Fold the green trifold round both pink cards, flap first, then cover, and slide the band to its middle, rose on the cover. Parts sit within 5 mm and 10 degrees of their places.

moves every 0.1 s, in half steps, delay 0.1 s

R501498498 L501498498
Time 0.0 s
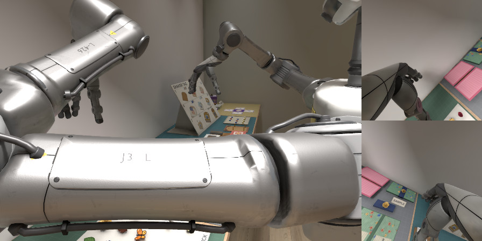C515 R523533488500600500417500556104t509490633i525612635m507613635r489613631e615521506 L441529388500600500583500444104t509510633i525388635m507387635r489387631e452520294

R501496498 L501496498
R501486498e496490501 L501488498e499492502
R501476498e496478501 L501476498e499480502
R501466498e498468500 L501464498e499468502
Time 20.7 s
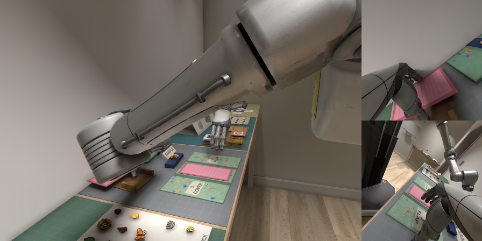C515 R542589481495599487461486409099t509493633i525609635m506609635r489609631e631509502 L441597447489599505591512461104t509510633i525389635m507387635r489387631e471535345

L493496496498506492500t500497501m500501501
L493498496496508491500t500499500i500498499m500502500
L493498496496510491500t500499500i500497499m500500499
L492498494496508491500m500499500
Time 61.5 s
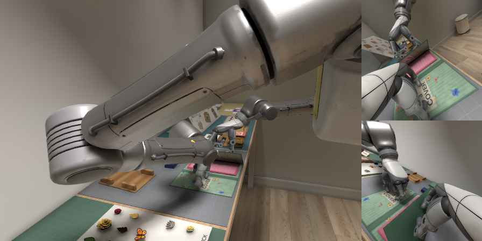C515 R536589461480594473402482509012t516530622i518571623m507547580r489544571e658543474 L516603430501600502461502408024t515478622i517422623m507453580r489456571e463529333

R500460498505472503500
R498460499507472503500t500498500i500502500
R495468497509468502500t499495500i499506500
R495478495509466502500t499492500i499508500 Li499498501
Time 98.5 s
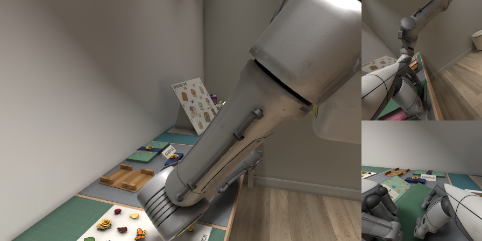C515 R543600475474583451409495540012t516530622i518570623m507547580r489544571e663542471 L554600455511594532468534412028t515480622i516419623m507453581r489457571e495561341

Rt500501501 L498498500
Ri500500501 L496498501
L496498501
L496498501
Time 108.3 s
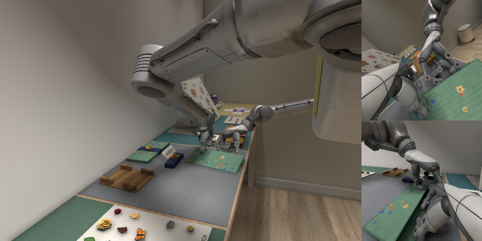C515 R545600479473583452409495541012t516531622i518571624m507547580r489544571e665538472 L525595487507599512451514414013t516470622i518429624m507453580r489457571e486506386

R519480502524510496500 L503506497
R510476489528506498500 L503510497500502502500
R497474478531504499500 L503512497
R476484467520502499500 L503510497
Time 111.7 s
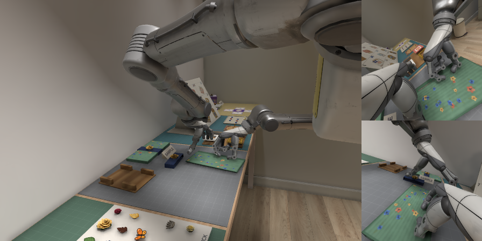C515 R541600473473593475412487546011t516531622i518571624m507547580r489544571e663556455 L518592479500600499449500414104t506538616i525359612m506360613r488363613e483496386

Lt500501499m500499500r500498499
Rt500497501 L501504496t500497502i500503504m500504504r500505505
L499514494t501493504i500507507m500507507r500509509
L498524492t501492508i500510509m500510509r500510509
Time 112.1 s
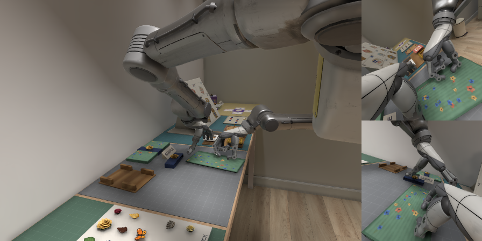C515 R541600473473593475412487546011t516531622i518571624m507547580r489544571e663556455 L518593479500600499449500414104t506538616i525360614m506360615r489361613e483496386

Rt499496501 L498532492500498502500t501491508i500511509m500510509r500505504
L499530494t500496505i500504504m500505504r500505504
L501526494t500496503i500504504m500504503r500503502
L501520496t499494503i500503501m500502500
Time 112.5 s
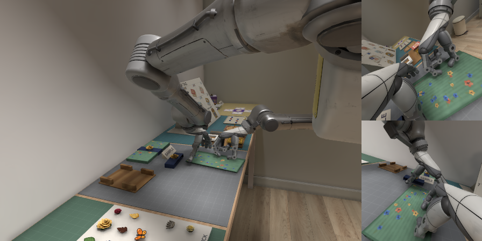C515 R541600473473593476412487546012t516531622i518571624m507547580r489544571e663556455 L518599479500600499450499413104t507528624i525370623m506370624r489369620e485501386

L499516496t500501499i500502501m500501501
L501512496t500499500i500502501
Lt499491504i500507503m500503501
Lt500502498i500499500m500500501
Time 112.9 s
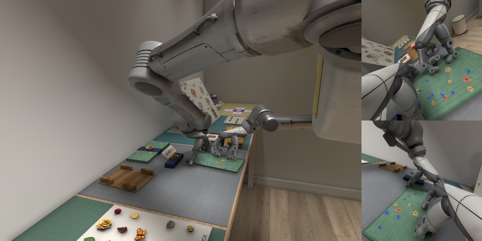C515 R541600473473593476412487546012t516531622i518571624m507547580r489544571e663556455 L518603478500600499450499413104t507525626i524373625m506372625r489371621e486505386

Lt499501500i500499500m500501501r500501501
L501498498t499490504i500504502m500504502r500505504
Lt499475507i500513505m500508502r500506505
Lt500462507i500523509m500518507r500506504
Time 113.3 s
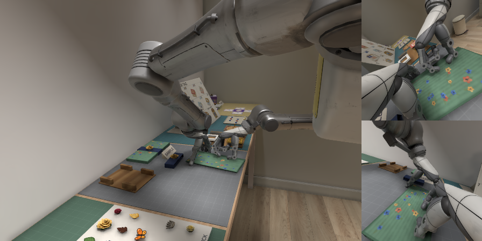C515 R541600472473593476412487545012t516531622i518571624m507547580r489544571e663556455 L518603478500600500450499413104t507521629i524378627m506374626r489374624e486505386

Lt500463504i499521507r500507504
L501504498t499467503i498523507r500508504
Lt499469503m500512503
Lt498472503r500506502
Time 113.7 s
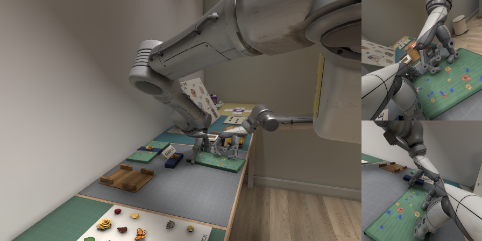C515 R541600473473593476412487545013t516529622i518571624m507547580r489544571e663556455 L518601479499600500450500414104t509509631i525383631m506381631r489382629e486504386

Rt500498502 Lt498473502r500506502
R499502496t500499502 Lt498472502
R499500496 L501508496t498471502i498520504
R500498498 Lt498471503m500510502
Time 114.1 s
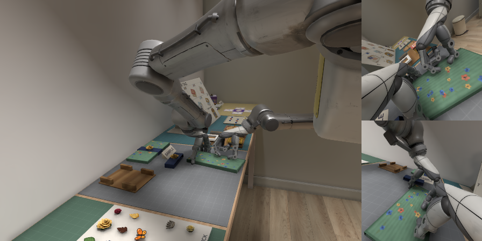C515 R541600473473593476412487545013t516530623i518571624m507547580r489544571e663555455 L518601479499600500450500414104t509509631i525383632m506382631r489383629e486504386

R500496498t500499501 Lt497471503i498520505
R501494498 L501510494t497473502r500505501
R501492498 Lt496480502i499515504m500506501r500504501
Rt500501499 Lt496483502i499512503m500505501r500503501
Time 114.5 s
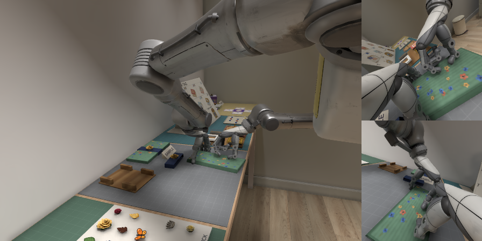C515 R541600472473593475412487546013t516529624i518571624m507547580r489544571e663555455 L518601479499600500450500414104t509507632i525385633m507384632r489384630e486504386

Lt496483502
L501510494t496481502i499514504m500506502
Rt500501499 L501508494500500498500t496480502
L501508494501500498500t496480502
L500506492t496479502r501504501
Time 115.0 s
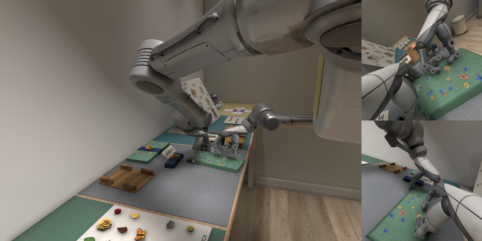C515 R541599472473593475412486546012t516530623i518571624m507547580r489544571e663555455 L518601479500600500450500414104t509508632i525386633m507384632r489385630e486504386

Lt496479502m501506501
L501504494501498498500t495478502
Lt495478502
L501502494503500497500t495478502
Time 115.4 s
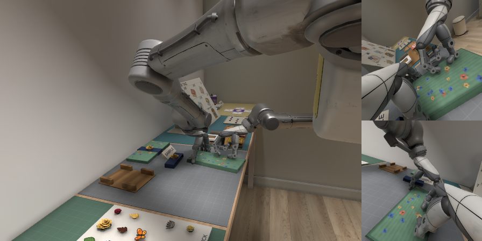C515 R541599473473593475412486546012t516531622i518571624m507547580r489544571e663555455 L518601479500600501450501413104t509508632i525386633m507385633r490385630e485504386

Lt495478502r500504501
L501502494t495478502
L501502494503500497500t495478502
L501502494t495478501
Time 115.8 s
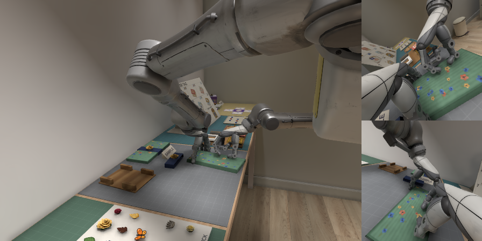C515 R541599473473593475412486546012t516531622i518571624m507547580r489544571e663555455 L518600479501600502450502413104t509507633i525386634m508385633r490385630e485504385

Lt495478501
L501502496t495478501
Lt494479501r500504501
Lt494482501i499512503m500505501
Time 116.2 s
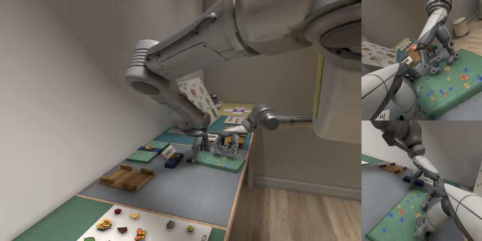C515 R541599472473593475412486546012t516531622i518571624m507547580r489544571e663555455 L518600479501600503450503414104t509506633i525386634m508385633r490385630e484504384

Lt494488500i499509502m500503500r500503501
Lt494494500i500505502m499502501r500502501
Lt496500499i500502501m499501501r500501500
L503502497504500499500t496500499i500503501r500502501
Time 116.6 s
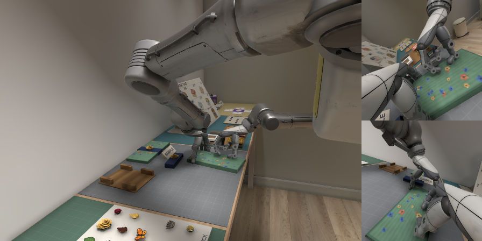C515 R541599473473593475412486546012t516531622i518571624m507547580r489544571e663555455 L518600479501600503450503414104t509506633i525385633m508384633r490385630e484504384

L503500495t496499499
L501498496503500497500t497497500r499501500
L501498496t498491503i500509503m500507502r499501501
Lt498491503r500501500
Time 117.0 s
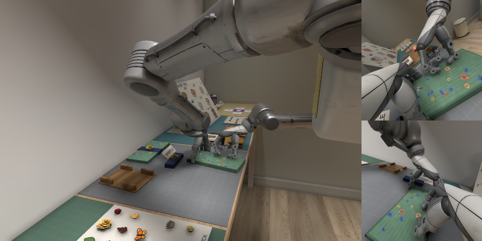C515 R541599473473593475412487546012t516531622i518571624m507547580r489544571e663555455 L518600479502600504450505414104t509509632i525386634m507384634r489386631e483505384

L501498496502500500500t500490503m500507501r500501500
Lt500488503i499507502r500502500
Lt500486503r500502501
Lt500485504i499507502r500503501
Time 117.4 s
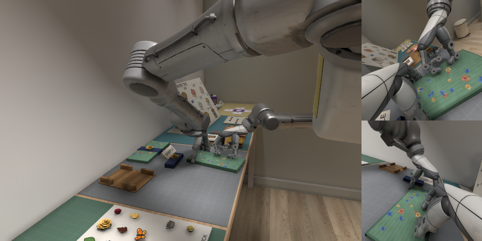C515 R541599473473593475412486546012t516531622i518571624m507547580r489544571e663555455 L518600479503600505450506414104t509510633i525389635m507388635r489387631e483505383

Lt500484503i499508502
L501498498500500500500t500483503m499505501r500501500
Lt500482504i499509502m499506501
Lt500481504
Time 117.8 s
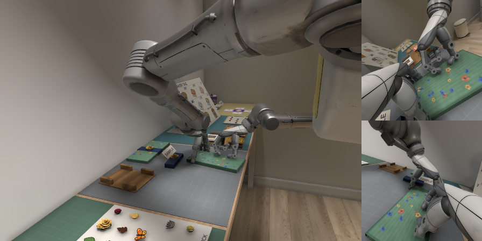C515 R541599473473593475412487546012t516531622i518571624m507547580r489544571e663555455 L518600479502600504450505414104t509509633i525389635m507388635r489389632e483504383

Lt500480504i500511503m500507501r500502500
Lt500478504
Lt500480503m500509500r500502500
Lt499485502i499510502r500502500
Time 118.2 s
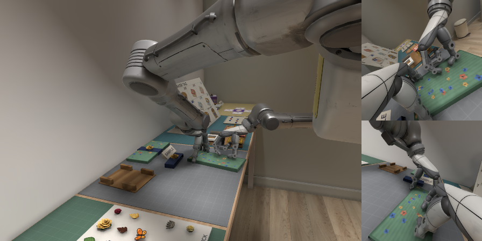C515 R541599473473593475412486546012t516531622i518571624m507547580r489544571e663555455 L518599479502600505450505414096t510502635i525393636m506389635r489390632e483504383

Lt499488502i499507502m500507501
L503502495t500496501i500502501m500502501r500499500
L503504493502500500500t500499500i500499500m500499500
Lt500499500i500499500r500498500
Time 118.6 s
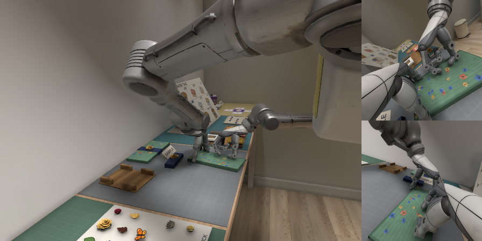C515 R541599473473593475412486546012t516531622i518571624m507547580r489544571e663555455 L518599479503600505450506414096t510503635i525393637m506389636r489391632e483504383

Lt500501500i500498499m500498500r500498500
Lm500498500r500498500
Lt500503499i501493497m500496498r500496499
Lt499509496i501487494m500491496r500491496
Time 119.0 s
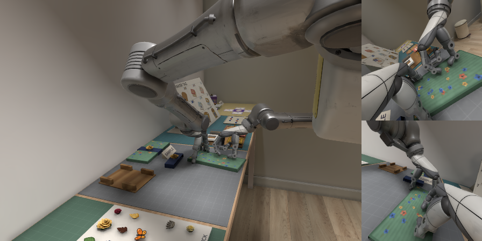C515 R541599473473593475412486546012t516531622i518571624m507547580r489544571e663555455 L518600479503600506450507414099t509505635i525393636m506388635r489389632e482505383

Lt498514494i500487492m500489494r500490495
Lt498515493i500480485m500490494r500489493
Li500484487
Li500494496m500498498
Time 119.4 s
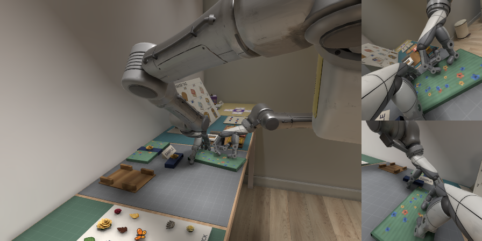C515 R541599473473593475412487546012t516531622i518571624m507547580r489544571e663555455 L518600479503600506450507414104t508520628i525374625m506375628r489376625e482505383

Lt500502499i500503504
Li500505505
L501498498
hold
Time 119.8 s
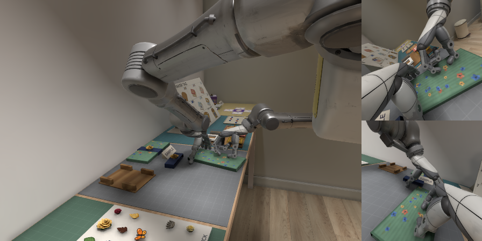C515 R541599473473593475412487546011t516531622i518571624m507547580r489544571e664555455 L518600479503600506450506414104t507523626i525374626m506374627r489374623e482505383

L503496497
L503496497
hold
L501500498498500499500
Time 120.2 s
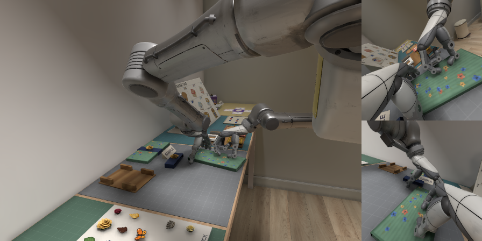C515 R541599473473593475412487546011t516531622i518571624m507547580r489544571e663555455 L518600479503600506450506414104t507523626i525374627m506374627r489374623e483505383

L503500497496500499500
L505500497493502497500
L505502497491502498500
L505502497491502498500
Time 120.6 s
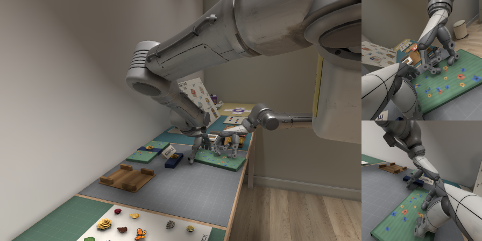C515 R541599473473593475412487546011t516531622i518571624m507547580r489544571e663555455 L518601479505600502449504414104t507523626i525374627m506374627r489374623e484504385

L505502497491502498500e516516507
L505502497493502497500
L505502495495502497500
L503502495496502499500
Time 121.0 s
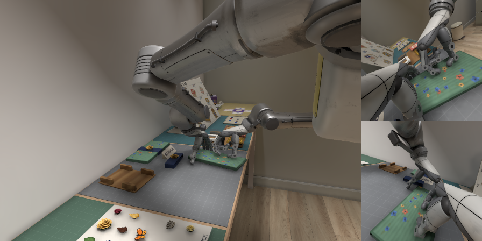C515 R541599473473593475412486546011t516531622i518571624m507547580r489544571e663555455 L519601479507600497448500414104t507523626i525374627m506374627r489374623e487507386

Lm501501501
R500498498
Lt500498501i500503502r500501501
Lt501495503i500506504m501505504r500504503
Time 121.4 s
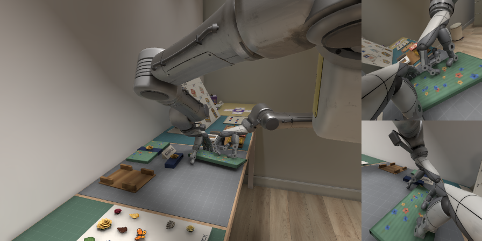C515 R541599473473593475412487546012t516531622i518571624m507547580r489544571e663555455 L520601479507600496448500415104t507523626i525374627m506373627r489374623e487508386

Lt501491505i500509506m501508506r500508505
Rt500500501 Lt501491505i500511506m501511507r500510506
Lt501495502i500513506m501514507r500499499
Lt500500499i500505502m501515505
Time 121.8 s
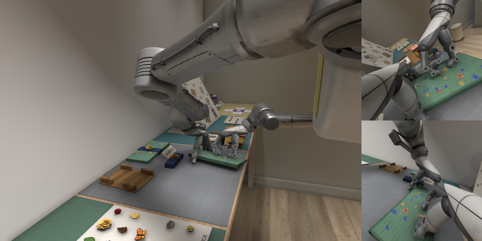C515 R541599473473593475412486546011t516531622i518571624m507547580r489544571e663555455 L520600480508600497448501415104t508514632i525381632m506378631r489381628e487507386

Rt500499500 Lt500499501m501515504
Lt501496502m500508502
Lt501492502m500506502
Lt501495501
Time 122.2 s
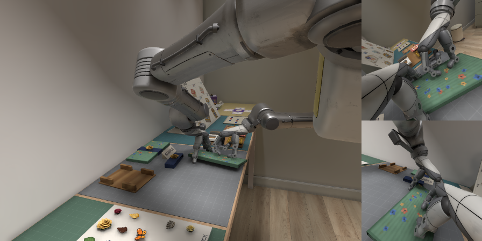C515 R541599472473593475412487546012t516531622i518571624m507547580r489544571e663555455 L520600480508600498448502415104t509512632i525386634m506383633r489376625e487508385

hold
Lt500502500
Lt500503500
Lt500501500
Lt500498500m500501500
Lt500494501i499506502m500504500
Lt500495501m500504501
Lt499497501
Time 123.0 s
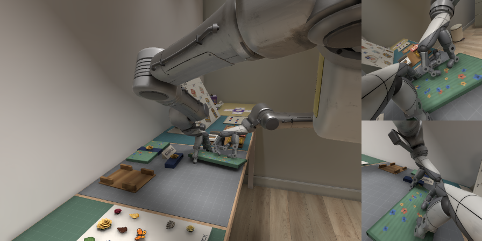C515 R541599473473593475412487546012t516531622i518571624m507547580r489544571e663555455 L520600480508600497448502415104t509506634i525386634m506382632r489376625e487508385

Lt499498501
Lt499497501
Lt499496501
Lt500496501i500504502m500503501
L501508494t500499500i500501500m500501500
L501506494t500501500i499500500m500499500
L501504496i499500500r500499499
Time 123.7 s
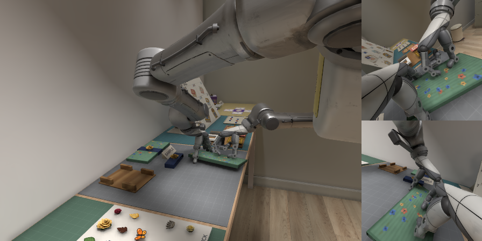C515 R541599472473593475412487546012t516531622i518571624m507547580r489544571e663555455 L520600479508600497448502415104t509508634i525385634m506382632r489376625e486508385

L501502496t500502499m500499500r500498499
L501500498t500501499i500500499m500499499r500498498
Lt500502499i500498499m500498499r500498498
L501498496t500502499i500497498m500497498r500499500
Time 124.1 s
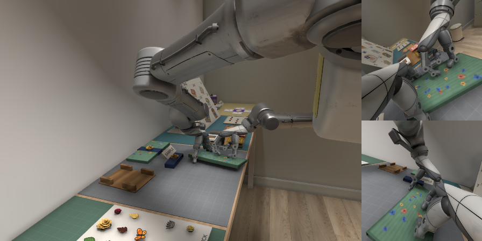C515 R541599473473593475412487546012t516530622i518571624m507547580r489544571e663555455 L520600479508600496448501415104t509510633i525384633m506381632r489375624e487507386

L501498496m500496498r500501501
L501496498i500496497r500502502
L501496498i501495497m500497499r500503502
L501496498i501495497r500503502
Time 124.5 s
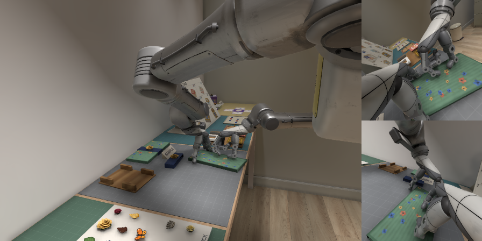C515 R541599473473593475412487546012t516530622i518571624m507547580r489544571e663555455 L520600479507600495448500415104t509511632i525383633m506380630r489375624e487507386

L501494498i501494496r500503502
Li501493495m500498500r500503502
L499494496t500501499i501489493m500497499r500501500
L501494498t499507496i500489490m500494496r500496497
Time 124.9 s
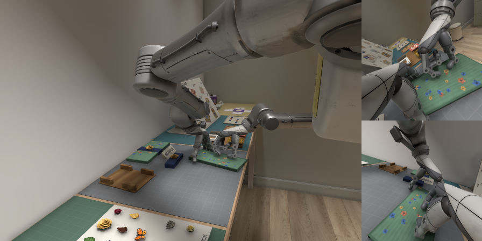C515 R541599473473593475412487546012t516530622i518571624m507547580r489544571e663555455 L520599479507600495448499415104t509512632i525380632m506377630r489378626e487506386

L502494500t499511495i499496496m500490493r500492494
L504496501t498513495i499499498m501489490r500490493
L504496501i500501501m501491492r500495496
L504496501i500501501m500497497r500498498
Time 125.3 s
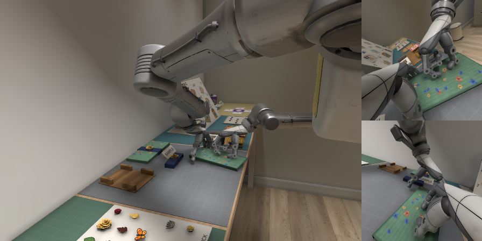C515 R541599473473593475412487546012t516530622i518571624m507547580r489544571e663555455 L520599480507600495448499415104t507522627i525370624m506368623r489371621e487506387

L504496501m500504503r500501501
L502496500m500506505r500502502
Lm500506505
hold
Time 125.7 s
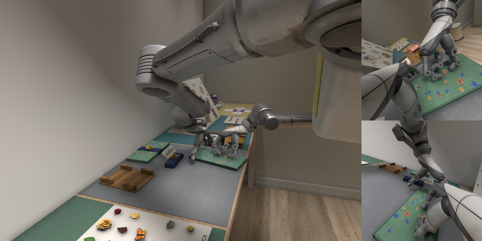C515 R541599473473593475412487546012t516530622i518571624m507547580r489544571e663555455 L521598481507600495448499415104t507527625i525371625m507368622r489370620e488506387

L501498496
Rt500499500i500502500 L501496496
R500488502502498501500t500498500 L501484496e499486502
R501480506506494501500 L499474496502498501500e493472504
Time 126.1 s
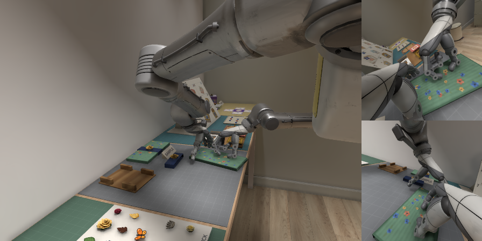C515 R541599473473593475412487546012t516530622i518571624m507547580r489544571e663555455 L521598481507600495448499415104t507527625i525371625m507371625r489371621e488506387

R504482518510488500500 L496472493505490503500e486454501
R504490528513482501500 L487478487507480504500e481448498
R506492534515478503500 L491482479509478502500e471470482
R506492536517478502500 L498490474510476500500
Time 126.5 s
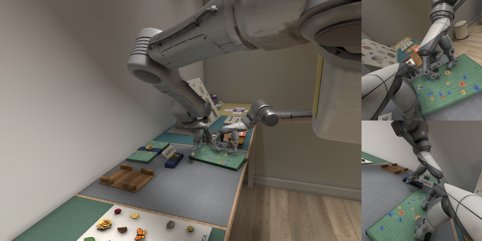C515 R542596477474594479409483537015t516529622i518572624m507547580r489544571e664550462 L519593480505600498454500411104t507527625i525371625m507371625r489371621e485496387

R505494538517476502500 L496494472512472499500
R504494536516478500500 L488492476513470501500
R505492532515482501500 L487492480511472502500
R507496519508488500500 L492496485508482500500
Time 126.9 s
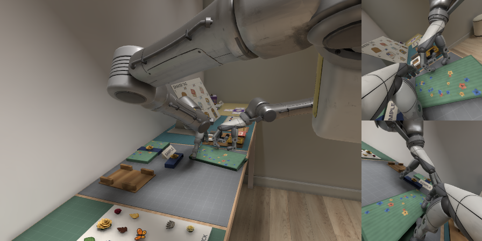C515 R542595485476596487404479519015t516529622i518573624m507547580r489544571e664538473 L518591476503600507472507404104t507527625i525371625m507371625r489371621e475509374

L496498493504492501500
R502498500
hold
hold
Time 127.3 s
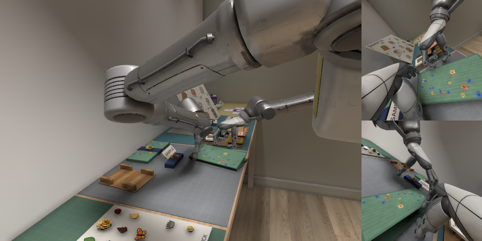C515 R543595488477597489403478513015t516529622i518572624m507547580r489544571e664533477 L517591474502599510480511403104t507527625i525371625m507371625r489371621e474516368

hold
hold
L500498498
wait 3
Lt500499500i499501501m500503501
Lt500495502i496505504m498521502r499514504
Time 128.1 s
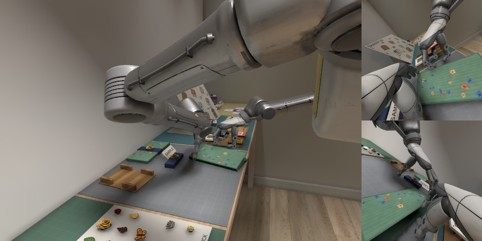C515 R543595488477597489403478513015t516529622i518572624m507547580r489544571e664533477 L516591475502599510480510403104t507527625i525371625m507371625r489371621e474516368

Lt501490505i494511507m498563488r498554500
Lt501486507i493514508m500572464r499578471
Lt501488505i495511505m502549459r501561450
Lr502527459
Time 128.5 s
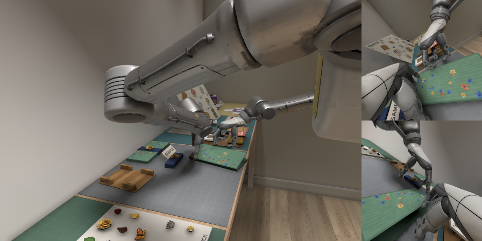C515 R543595488477597489403478513015t516529622i518572624m507547580r489544571e664533477 L516591475502599510480510403084t508514632i518384633m505444601r488444606e474516368

Lt500498501r502505479
Lm500501493r501500492
Lm500501495r500500495
hold
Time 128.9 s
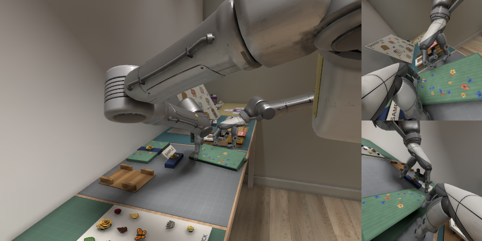C515 R543595488477597489403478513015t516529622i518572624m507547580r489544571e664533477 L516591475502599510480510403074t509510633i516387634m507452582r490456573e474516368

hold
R496500499502498501500 L501498498502498500500t501495501i500508502
R492500502505494503500 L501500496504494499500t501492501i500512502
R488502503505490505500 L503502493506490499500t502490501i500513501
R487502505505488505500 L502502491506488501500t502490500i500511499
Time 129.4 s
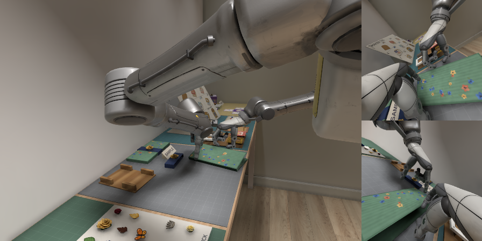C515 R542595489476597490403477511015t516529622i518572624m507547580r489544571e663533478 L516591474502599511482512402065t509505634i516395636m507453581r489456571e474518367

R485502506507488503500 L502502491506488501500t502490499i500510495
R485502506507488504500 L503502493508488500500t502491496i500509492
R487502505507488504500 L504504493508488500500t502491493i500509490
R487502507507488504500 L504504491508488500500t502491491i500509493
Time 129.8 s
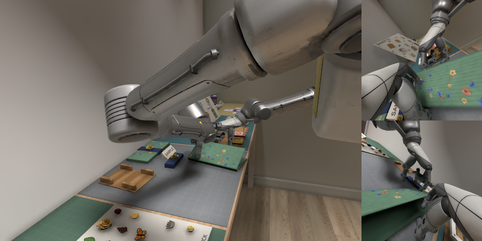C515 R539596490474596492404474501015t516529622i518572624m507547580r489544571e660530482 L517592474501599516490516402044t512491633i516411631m507453581r489457571e475526363

R487502505505486505500 L502502491508488500500t502491492i501509497
R487502505505488505500 L503502493508488500500t502491495i501510499
R487504505507488503500 L503504493508486500500t502492498i501506500e514530489
R488506503507490503500 L504504491508486500500i501504500
